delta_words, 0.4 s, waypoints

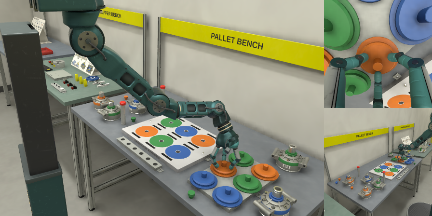R 284 730 1054, 0 100 0, -76 0 65, 50, tips 0 -33 152, 29 17 152, -29 17 153. Base. Camera 764, 1 41 91, 100 -2 0

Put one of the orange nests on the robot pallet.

R left 1 up 1 near 1 tipaway 0 close 10t500505500i496498500m505497500
